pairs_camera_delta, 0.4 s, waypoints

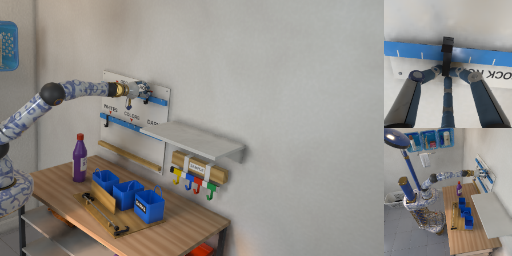R -241 -198 2012, 63 -5 77, -61 -65 45, 14, tips 0 -19 149, 8 5 146, -14 8 147. Base. Camera 1759, 11 -95 -30

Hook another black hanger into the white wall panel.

position x=+2 y=-1 z=+0 rotation rx=-0.2 ry=+1.2 rz=+0.3 grip=-14 thumb thumb_x=+0 thumb_y=+3 thumb_z=-1 index index_x=-2 index_y=-6 index_z=-2 middle middle_x=+0 middle_y=+0 middle_z=+0 | base forward=+0 left=+0 turn_left=+0.0
